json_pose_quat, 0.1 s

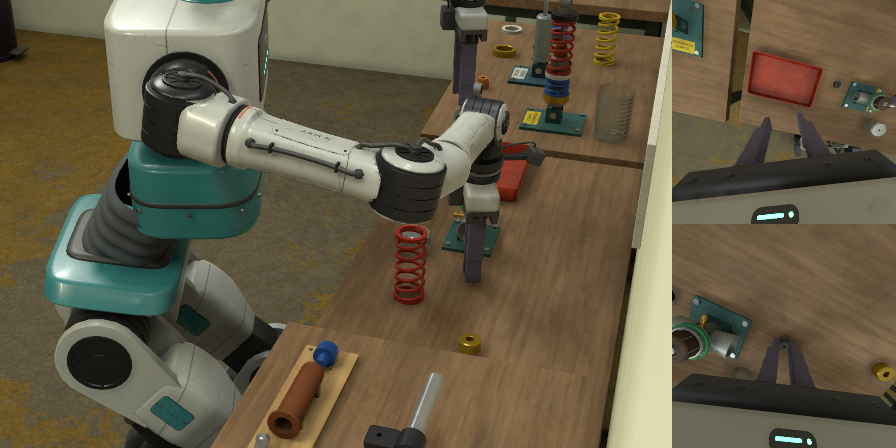R 467 -69 13, 0 0 -100, 0 -100 0, 16. L 479 290 165, 0 0 -100, 8 -100 0, 48. Base. Camera 249 -1573 932, 0 87 -49, 100 0 0
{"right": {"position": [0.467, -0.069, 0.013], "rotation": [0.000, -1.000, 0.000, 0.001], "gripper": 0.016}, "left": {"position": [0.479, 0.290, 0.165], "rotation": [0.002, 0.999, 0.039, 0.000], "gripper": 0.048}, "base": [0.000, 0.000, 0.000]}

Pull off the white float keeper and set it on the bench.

{"right": {"gripper": 0.031}}
